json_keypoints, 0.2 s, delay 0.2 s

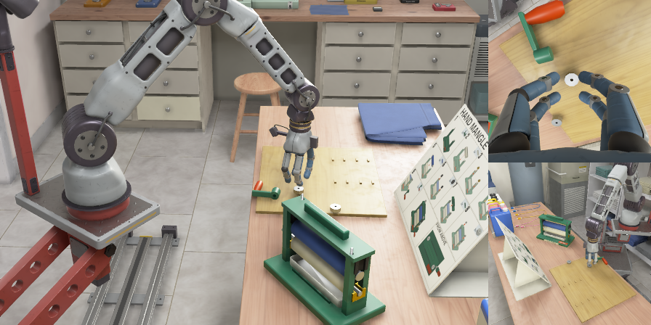R 743 -310 67, -1 1 -100, 98 19 -1, 28, tips 19 -22 146, 18 22 146, -18 23 146, -18 -23 147. Base. Camera -551 -1165 947, 68 55 -47, 63 -78 -1
{"arm": {"points": [744.9, -311.0, 187.3, 719.9, -314.0, 67.6, 766.7, -305.1, 67.1], "thumb": [18.6, -22.1, 146.3], "index": [18.4, 21.7, 146.5], "middle": [-18.4, 23.1, 146.4], "ring": [-18.4, -23.3, 146.5]}, "base": [0.0, 0.0, 0.000]}

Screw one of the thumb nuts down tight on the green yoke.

{"arm": {"points": [746.6, -310.8, 180.7, 723.4, -314.0, 60.9, 766.8, -305.5, 60.5], "thumb": [18.6, -19.1, 146.3], "index": [18.4, 18.7, 146.5], "middle": [-18.4, 20.1, 146.4], "ring": [-18.4, -20.3, 146.5]}, "base": [0.1, 0.1, 0.000]}
